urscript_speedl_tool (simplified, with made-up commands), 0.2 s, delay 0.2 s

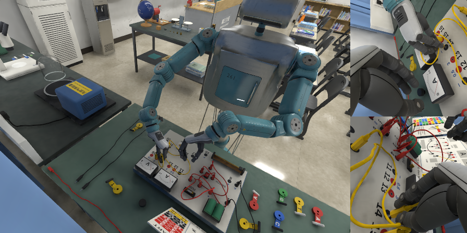R -10 721 470, -3 96 -29, 65 -20 -73, 1, tips 13 36 125, 26 53 127, 6 52 125. L 110 604 395, -13 89 -43, 96 0 -29, 18, tips 15 -30 124, 24 -63 126, 6 -63 125. Base. Camera 793, 6 68 73, 100 -8 0

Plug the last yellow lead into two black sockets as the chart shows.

right: speedl(in_tool([0.003, -0.008, 0.014, 0.00, 0.00, 0.00]), a=5)
right: rq_move(255)
right: set_thumb([0.002, 0.010, -0.005])
right: set_index([0.000, 0.000, 0.000])
right: set_middle([0.000, 0.000, 0.000])
left: speedl(in_tool([0.000, 0.000, 0.000, 0.00, 0.00, 0.00]), a=5)
left: rq_move(206)
left: set_thumb([0.000, 0.000, 0.000])
left: set_index([0.000, 0.000, 0.000])
left: set_middle([0.000, 0.000, 0.000])
set_base([0.000, 0.000, 0.00])
